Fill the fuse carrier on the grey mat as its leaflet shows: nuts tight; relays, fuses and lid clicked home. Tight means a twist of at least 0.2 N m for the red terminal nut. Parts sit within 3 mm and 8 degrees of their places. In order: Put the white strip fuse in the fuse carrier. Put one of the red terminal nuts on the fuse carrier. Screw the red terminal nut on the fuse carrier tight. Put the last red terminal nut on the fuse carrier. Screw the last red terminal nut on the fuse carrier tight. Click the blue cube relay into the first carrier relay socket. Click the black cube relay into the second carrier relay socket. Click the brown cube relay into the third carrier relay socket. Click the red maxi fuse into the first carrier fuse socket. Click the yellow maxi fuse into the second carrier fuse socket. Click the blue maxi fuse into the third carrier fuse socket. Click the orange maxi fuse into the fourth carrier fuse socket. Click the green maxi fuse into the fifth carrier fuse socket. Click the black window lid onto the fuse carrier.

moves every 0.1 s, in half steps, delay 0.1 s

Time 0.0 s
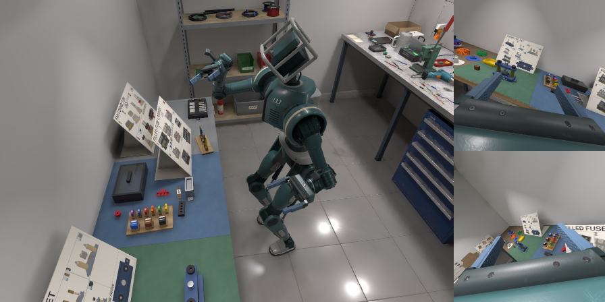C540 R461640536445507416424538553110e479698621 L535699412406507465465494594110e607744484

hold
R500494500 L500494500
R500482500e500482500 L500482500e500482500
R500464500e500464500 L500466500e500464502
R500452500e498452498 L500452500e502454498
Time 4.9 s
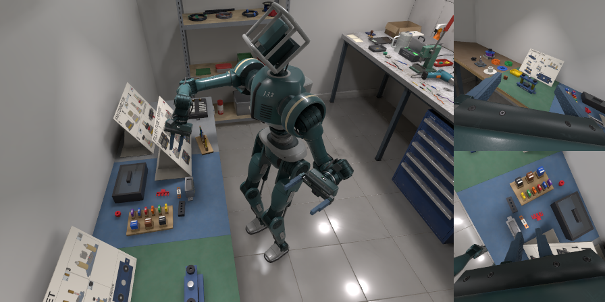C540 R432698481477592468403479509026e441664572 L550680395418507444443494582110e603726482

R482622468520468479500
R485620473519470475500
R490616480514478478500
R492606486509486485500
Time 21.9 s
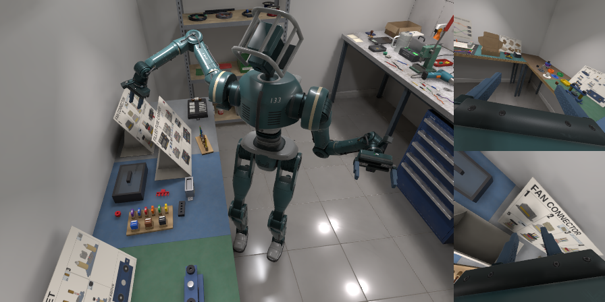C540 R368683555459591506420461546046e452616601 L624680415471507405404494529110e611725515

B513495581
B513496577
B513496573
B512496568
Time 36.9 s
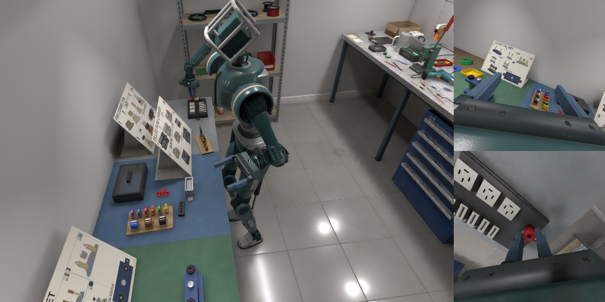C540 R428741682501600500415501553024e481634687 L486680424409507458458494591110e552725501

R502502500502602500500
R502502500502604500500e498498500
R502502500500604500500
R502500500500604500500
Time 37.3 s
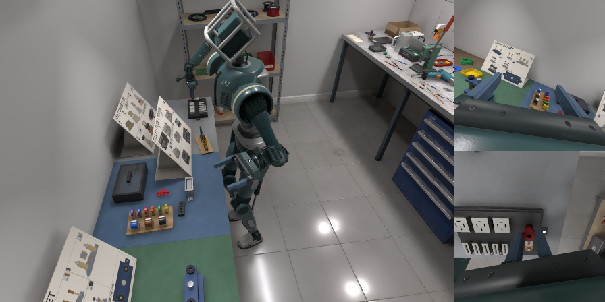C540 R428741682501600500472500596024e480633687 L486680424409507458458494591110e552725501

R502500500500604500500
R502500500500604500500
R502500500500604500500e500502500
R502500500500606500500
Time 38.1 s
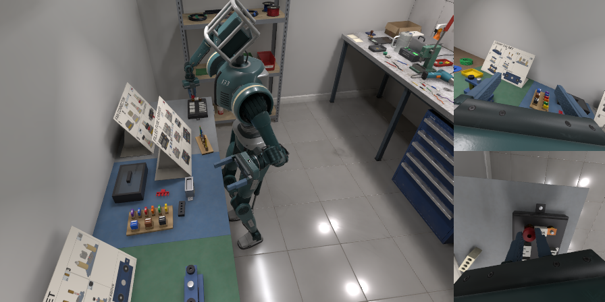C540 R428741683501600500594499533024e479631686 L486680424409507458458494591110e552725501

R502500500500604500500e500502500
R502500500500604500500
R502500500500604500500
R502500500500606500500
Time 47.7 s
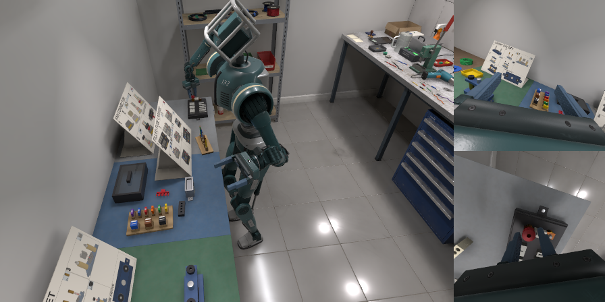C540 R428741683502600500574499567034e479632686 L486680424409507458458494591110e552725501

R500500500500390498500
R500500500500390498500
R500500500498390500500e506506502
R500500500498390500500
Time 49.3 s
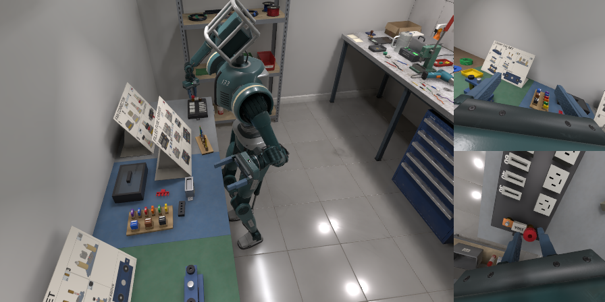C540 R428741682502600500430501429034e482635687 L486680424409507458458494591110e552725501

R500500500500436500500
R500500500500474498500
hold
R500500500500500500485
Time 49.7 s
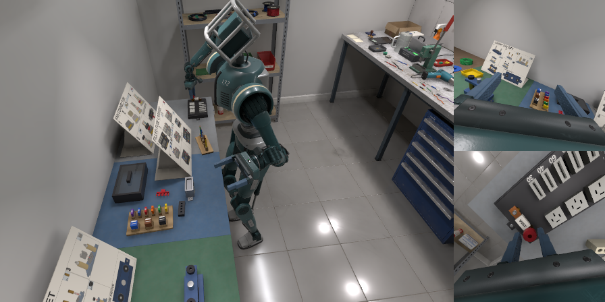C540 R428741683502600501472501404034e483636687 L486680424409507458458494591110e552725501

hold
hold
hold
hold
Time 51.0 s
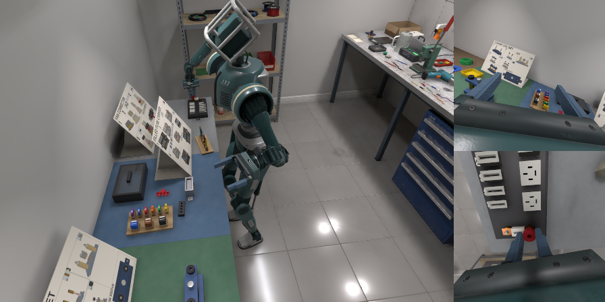C540 R428741682502600500402502482024e481635687 L486680424409507458458494591110e552725501

R502500502502610500500
R502500502502610500500e500500500
R502500502502610500500
R502500502502610500500
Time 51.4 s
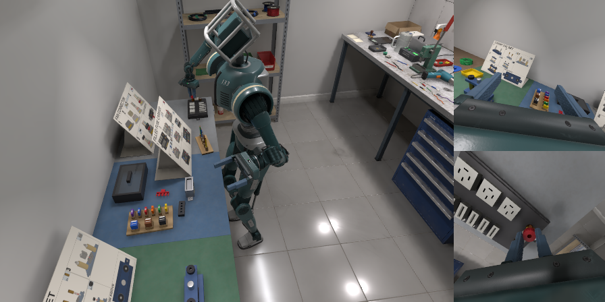C540 R428741682502600500418501558024e481634687 L486680424409507458458494591110e552725501

R502500502502610500500
R504500502502610500500
R504500502502610500500e502500500
R504500500502610500500
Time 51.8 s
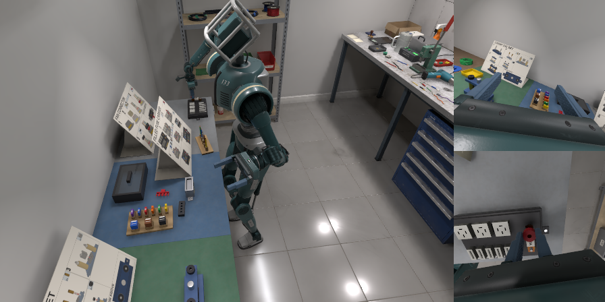C540 R427741682502600500484500599024e480633686 L486680424409507458458494591110e552725501

R504500500502610500500
R504500500502610500500
R504500500502610498500
R502500500500610498500
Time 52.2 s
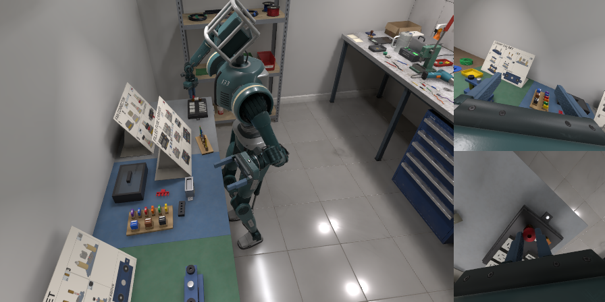C540 R427741683501600500560499580024e479633686 L486680424409507458458494591110e552725501

R502500500500610498500e498500500
R502500500502610500500
R502500500502610500500
R502500500500610500500
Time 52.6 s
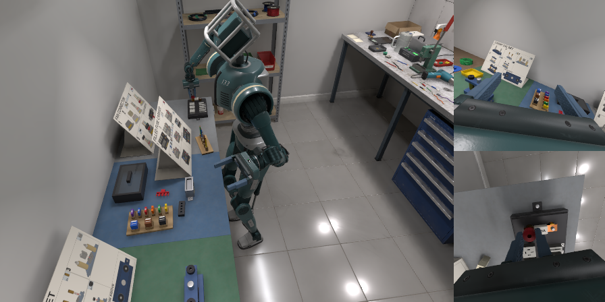C540 R428741683501600500599499513024e479632686 L486680424409507458458494591110e552725501

R502500500500610500500e496498498
R502500500500610500500
R500500500500610500500
R500500500500604500510
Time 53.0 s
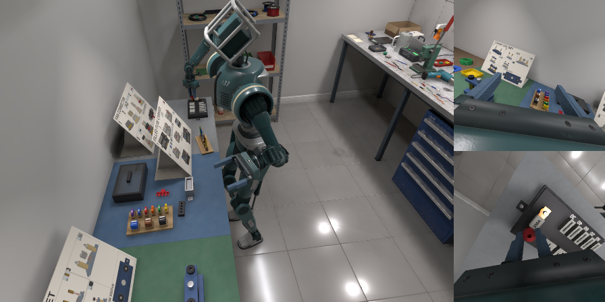C540 R428741683501600500578499438024e478631685 L486680424409507458458494591110e552726501

R500500500500566500509
R500500500500526500500
hold
hold
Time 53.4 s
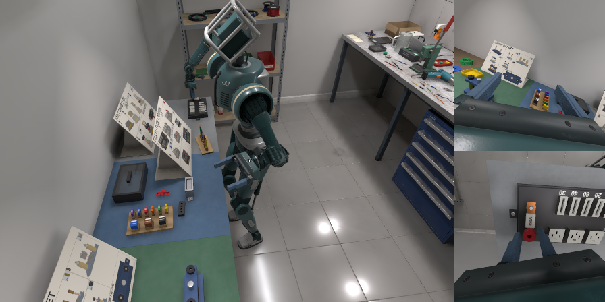C540 R428741683502600500539500408033e476630685 L486680424409507458458494591110e552726501

hold
R500500500500454500500e508508504
R500500500500410500500
R500500500500390500500
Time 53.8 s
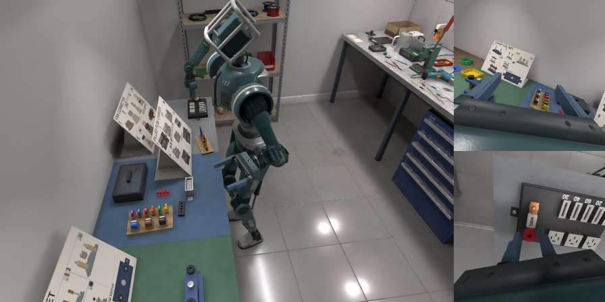C540 R428741683501600500558499418033e477630685 L486680424409507458458494591110e552726501

R500500500500390498500
R500500498500390498500
R500500500500390500500e508506502
R500500500498390500500
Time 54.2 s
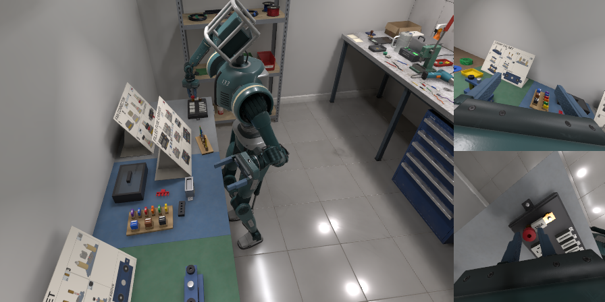C540 R428741682502600501599498484033e477631686 L486680424409507458458494591110e552725501

R500500500498390500500
R500500500500390500500
R500500500500388500500
R500500500500390500500e508510504
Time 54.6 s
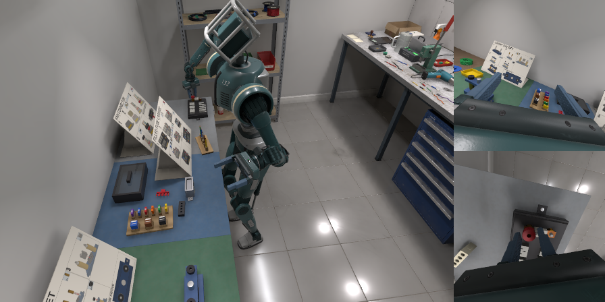C540 R428741682501600500580499560033e479632686 L486680424409507458458494591110e552726501

R500500500500390500500
R500500500500390500500
R502502500500390498500
R500500500500390498500
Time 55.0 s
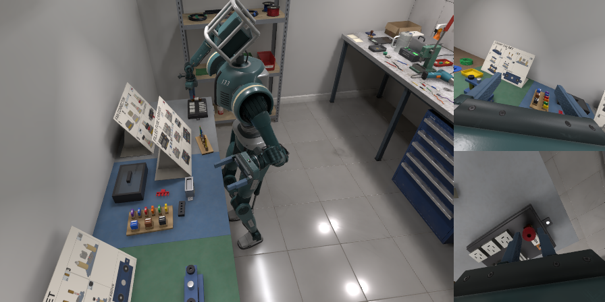C540 R428741682501600501512499599033e480633687 L486680424409507458458494591110e552725501

R500500500498390500500
R500500500498390500500e508508502
R500500500500390500500
R498500500500388500500
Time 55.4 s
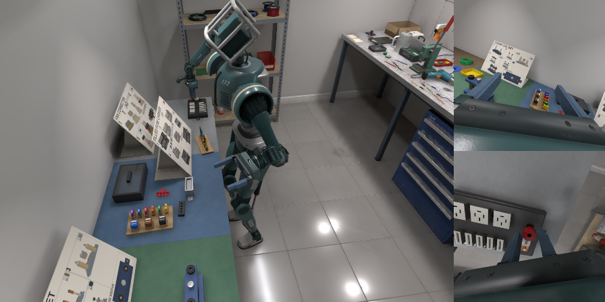C540 R428742682501600500437501578033e480634687 L486680424409507458458494591110e552725501

R500500500500388498500
R500500500500390498500
R500500500498390500500e506506502
R500500500498390500500
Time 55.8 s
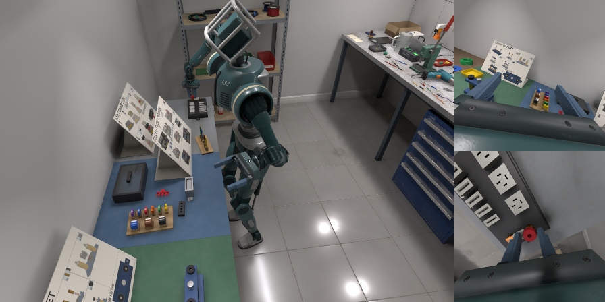C540 R428742682502600501400502509033e481634687 L486680424409507458458494591110e552725501

R500500500500390500500
R500500500500390500500
R500500500500390500500e508508502
R500500502500390498500
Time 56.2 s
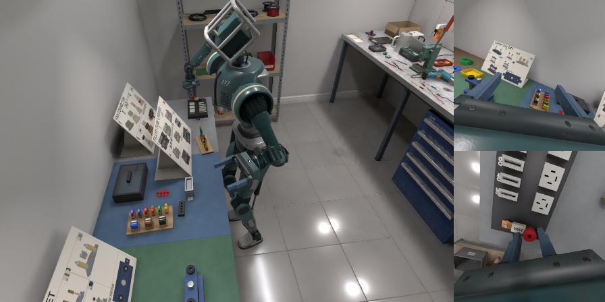C540 R428741682501600500425501434033e481635687 L486680424409507458458494591110e552725501

R500500500498396498500
R500500500498434500500
R500500500500474500500
hold
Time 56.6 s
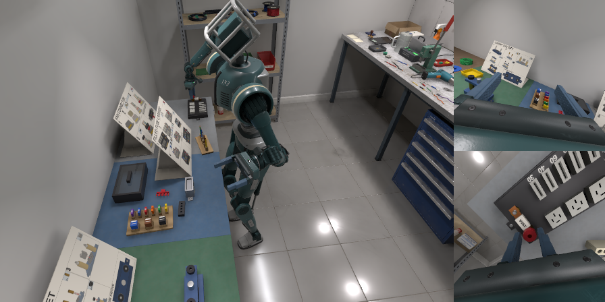C540 R428742683502600500474500403033e482636687 L486680424409507458458494591110e552725501

R500500498500500500485
hold
hold
hold
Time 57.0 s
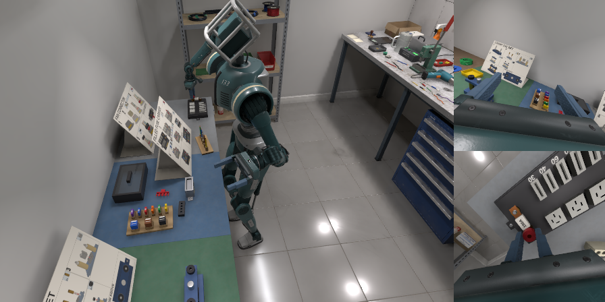C540 R428742682502600500475501403025e482636687 L486680424409507458458494591110e552725501

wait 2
R500500500500546500500
R500500500500590500500
R500500502502608500500
R500500502502610500500e500500500
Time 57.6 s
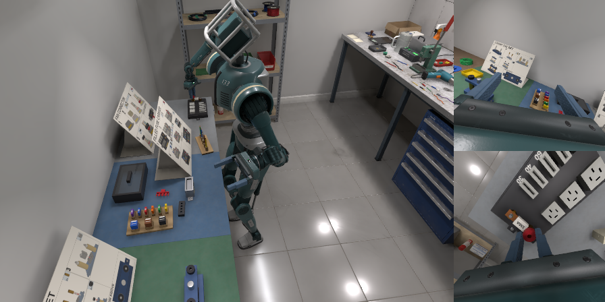C540 R428742682502600500446501416025e482635687 L486680424409507458458494591110e552725501

R500500502502610500500
R502500502502610500500
R502500502502610500500
R502500502502612500500e500498500
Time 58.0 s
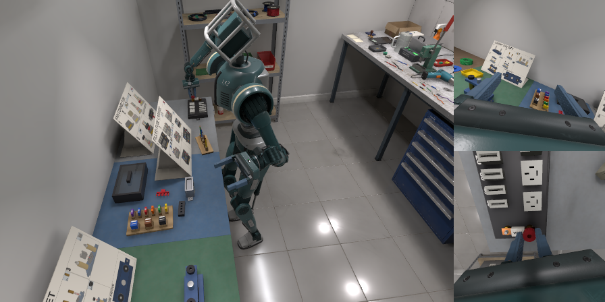C540 R428742682501600500402501480025e481635687 L486680424409507458458494591110e552725501

R502500502502612500500
R502500502502606500500
R502500502502580500500
R502500502502554500500
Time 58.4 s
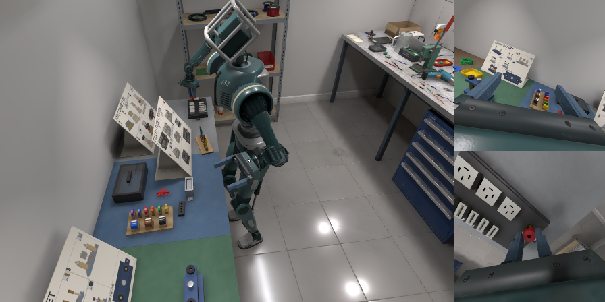C540 R428742682501600500417501556025e481634687 L486680424409507458458494591110e552725501

R502500502502540500500
R502500502502536500500
R504500502502536500500
R504500502502540500500e504502500
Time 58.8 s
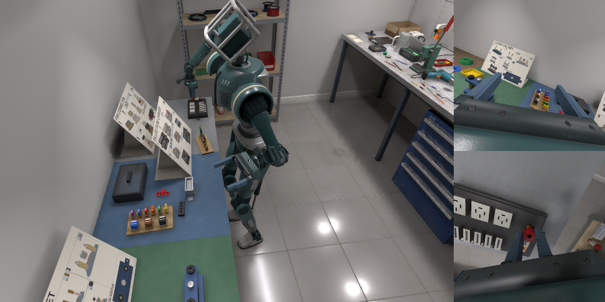C540 R427742682501600500441501580025e480634687 L486680424409507458458494591110e552725501

R504500502502566500500
R504500502502594500500
R504500502502608500500
R504500500502610498500
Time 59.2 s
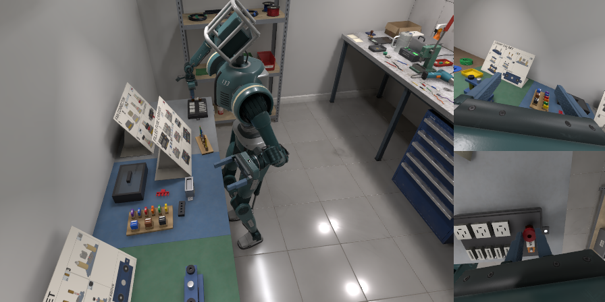C540 R427742682501600500484500599025e480634687 L486680424409507458458494591110e552725501

R504500500502610498500e498498500
R504500500502606498500
R504500500502580500500
R504500500502554498500
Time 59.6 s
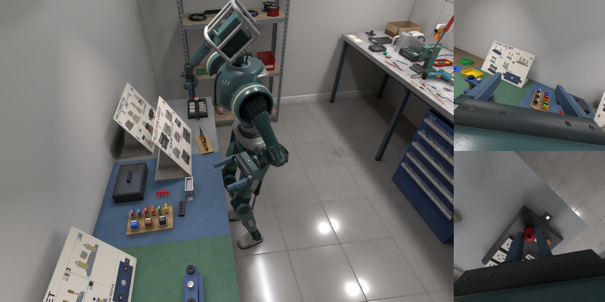C540 R427742683501600500559499581025e479633686 L486680424409507458458494591110e552725501

R502500500500540498500
R502500500500536498500
R502500500500536498500
R502500500500540498500
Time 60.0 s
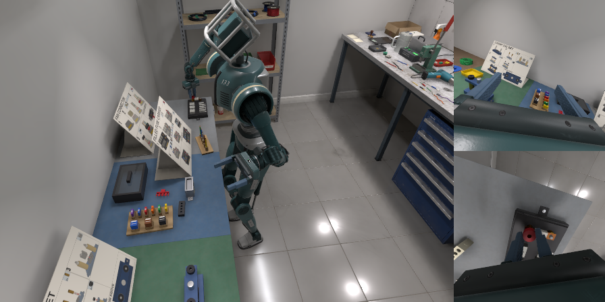C540 R428742683501600500583499556025e479632686 L486680424409507458458494591110e552725501

R502500500502566500500e500500500
R502500500502594500500
R502500500500608500500
R502500498500610500500
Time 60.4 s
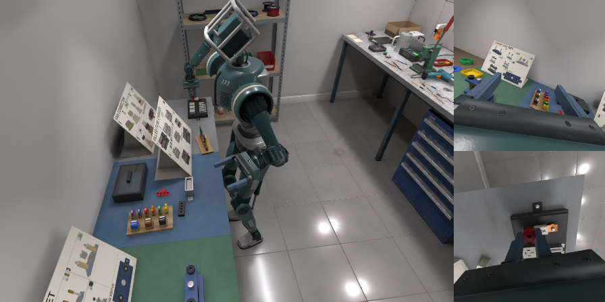C540 R428742683501600501599499512025e478632686 L486680424409507458458494591110e552725501

R502500498500610500500e496496498
R500500498500610500500
R500500500500610500500
R500500500500604500510e500498500
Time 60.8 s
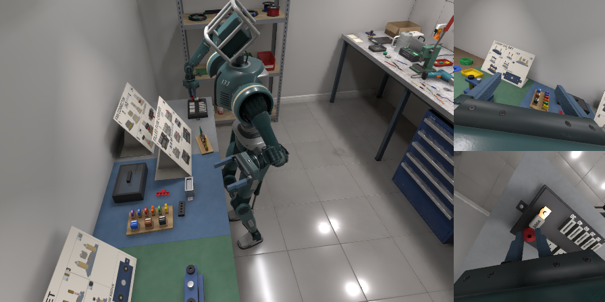C540 R428742683502600500578499438025e477631686 L486680424409507458458494591110e552725501

R500500500500566500509
R500500500500526500500
R500500500
hold
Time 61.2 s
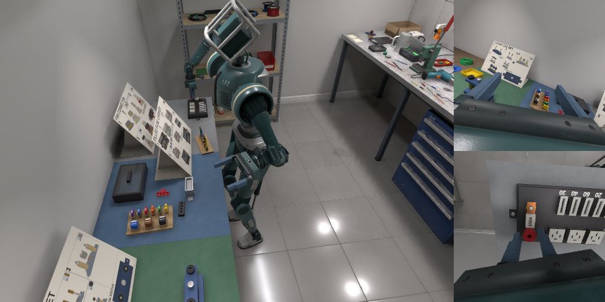C540 R428742683502600500539499408034e477631686 L486680424409507458458494591110e552725501

hold
hold
R500500500500454500500
R500500500500410500500
R500500500500390500500
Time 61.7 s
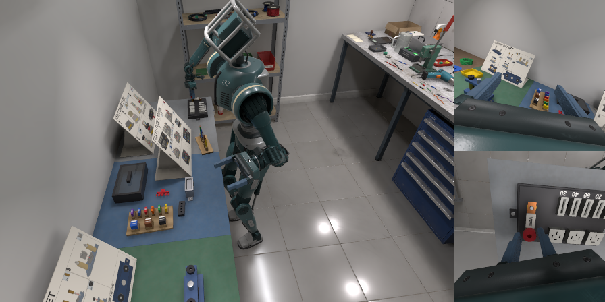C540 R428742683502600500549499413034e477631686 L486680424409507458458494591110e552725501

R500500500500388500500
R500500500500388500500e508506502
R500500500498390500500
R500500500498390500500
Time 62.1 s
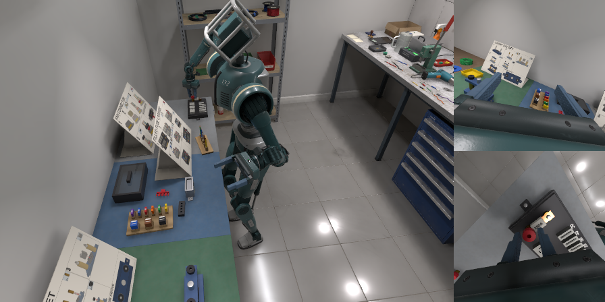C540 R428742683502600501597499475034e478631686 L486680424409507458458494591110e552725501

R500500500500388498500
R500500500500388500500
R500500500500390500500e506504502
R502500500500390500500
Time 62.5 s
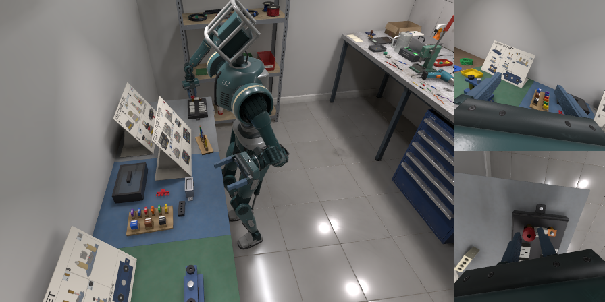C540 R428742682502600500585498553034e478632686 L486680424409507458458494591110e552726501

R500500498500388500500
R500500500500388500500e506508502
R500500500498390498500
R500500500498390498500
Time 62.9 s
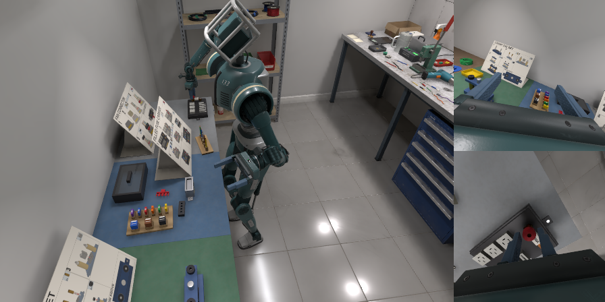C540 R428742682501600501520499598034e480633686 L486680424409507458458494591110e552725501

R498500500500388500500
R498500500500388500500
R500500500498388500500e508506502
R500500500498388500500
